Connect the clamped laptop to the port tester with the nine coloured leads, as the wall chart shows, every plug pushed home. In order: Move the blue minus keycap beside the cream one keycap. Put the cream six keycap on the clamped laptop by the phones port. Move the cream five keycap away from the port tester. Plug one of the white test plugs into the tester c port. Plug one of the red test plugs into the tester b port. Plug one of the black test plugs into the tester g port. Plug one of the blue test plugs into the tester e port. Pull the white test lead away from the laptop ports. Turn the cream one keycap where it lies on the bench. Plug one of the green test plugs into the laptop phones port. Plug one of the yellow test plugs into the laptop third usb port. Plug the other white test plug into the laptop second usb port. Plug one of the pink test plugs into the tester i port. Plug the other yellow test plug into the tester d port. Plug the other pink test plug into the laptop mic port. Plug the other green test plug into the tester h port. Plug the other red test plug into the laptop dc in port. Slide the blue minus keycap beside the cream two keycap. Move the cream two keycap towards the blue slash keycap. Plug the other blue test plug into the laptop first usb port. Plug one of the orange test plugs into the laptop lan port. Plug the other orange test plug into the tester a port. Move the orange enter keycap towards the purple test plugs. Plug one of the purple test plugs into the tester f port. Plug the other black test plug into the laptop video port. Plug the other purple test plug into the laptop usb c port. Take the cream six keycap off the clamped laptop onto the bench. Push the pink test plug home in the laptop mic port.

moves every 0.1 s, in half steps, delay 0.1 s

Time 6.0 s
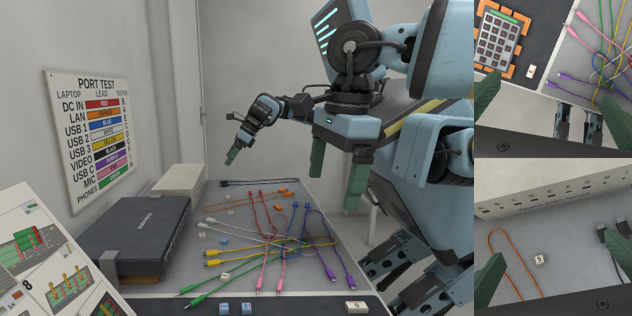C514 R489562498443582501502500600110e553518566 L537539354489599509482489598110e609502312

L486530465512484507500e514554477
L484536471512484507500e509558479
L481538479512484507500
L477542484512486507500e495564484
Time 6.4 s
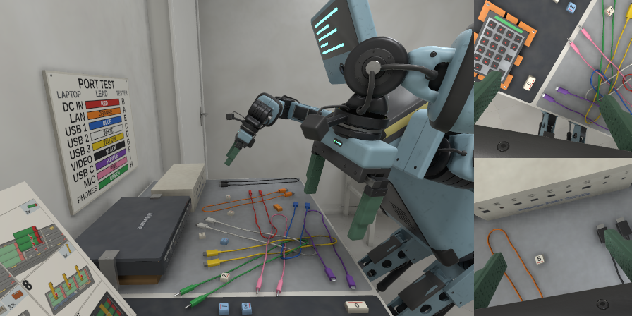C514 R489562498443582501502500600110e553518566 L534546347482597516470479593110e611515307

L472544494512490505500e487568485
L470546504512492505500e481566489
L465546514512494505500e472564492
L460544525510496505500
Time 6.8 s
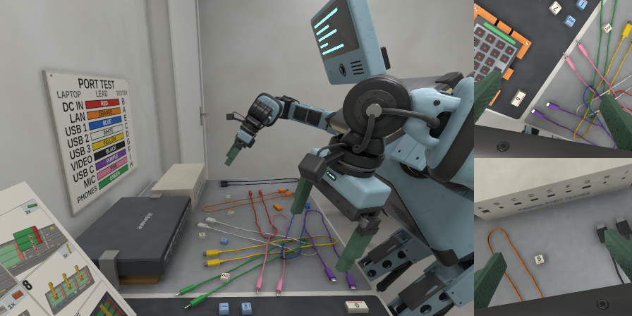C514 R489562498442582501502500600110e553518566 L527556347476594524464468588110e607529304

Re502500500 L455542537508498505500e452558503
L453538547506502504500e443552506
L450532555504504506500e441542510
L452528563502506506500e439532514
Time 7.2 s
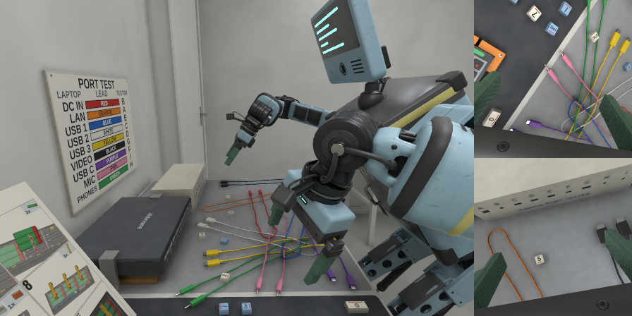C514 R489562498442582502502500600110e553518566 L517565355473592530465462586110e595541306

L451520569500508506500e433524519
L453514573497510508500e428514525
L455510575493510510500e430506527
L459504575491510509500e430496531
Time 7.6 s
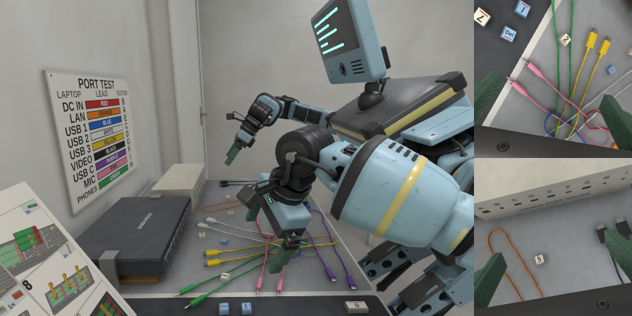C514 R489562498443582502503500600110e553518566 L506570371471591530473462588110e579545311

L463500576489512511500e434486532
L465498572487512513500e435480536
L469492568485512513500e442474534
L472490562485510513500e445464538
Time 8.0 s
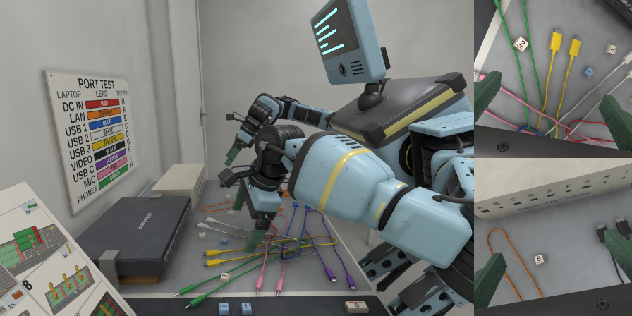C514 R489562498443582502503500600110e553518566 L498569387465590525484468593110e564540319

L474490556483510513500e451464537
L476486551483510515500e460460533
L481488545483508515500e466460532
L481486539483506515500e470458532
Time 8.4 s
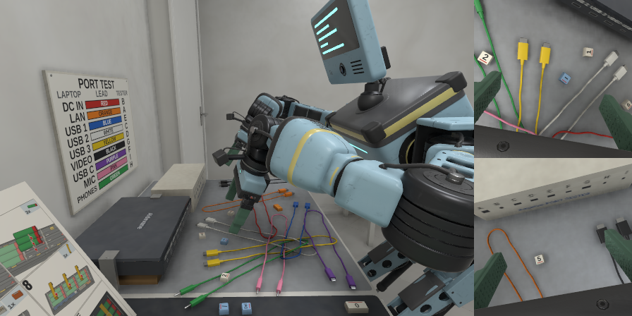C514 R489562498443582502503500600110e553518566 L492567399458589516493479598110e554531327

L484486533485506513500e474462530
L486486527485506513500e480464529
L487488521485506513500e484466525
L489488517487504511500e489468521
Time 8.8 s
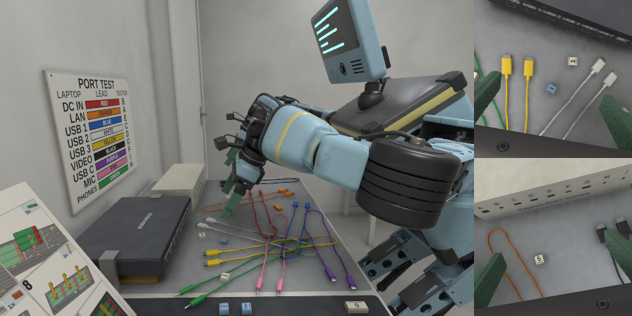C514 R489562498443582502503500600110e553519566 L489564406449586507500491600110e550523334

L489488513491502509500e491472519
L491492509493502508500e493480516
L493494508494502506500e495484512
L498496504e497486510
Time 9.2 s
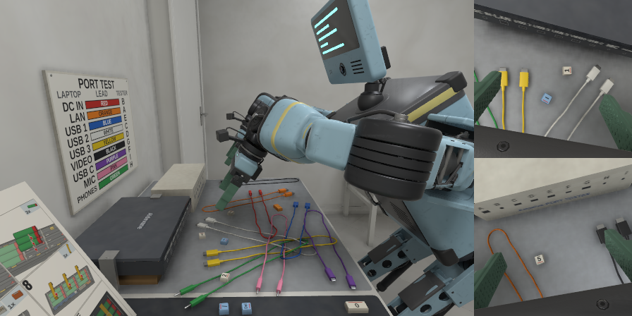C514 R489562498442582502503500600110e553518566 L487562409444582503502498600110e548518337

L500496502498500502500e500494502
L500498500
hold
hold
